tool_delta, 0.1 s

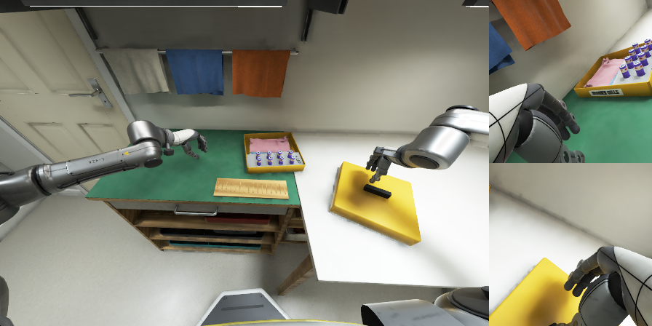R 458 445 385, 0 100 1, 45 0 90, 46, tips 13 20 134, 25 82 135, 7 82 136, -11 82 131. L -189 466 521, 24 96 16, -57 27 -78, 24, tips 15 -31 135, 25 -70 136, 6 -71 135, -11 -71 132. Base. Head -4 45. Camera 564, 0 71 70, 100 0 0

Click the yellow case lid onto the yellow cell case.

R470488502501500505502t500499500i500500500m500500500r500501500 L493520499500502506501t500500500i500500500m500500501 B500500500
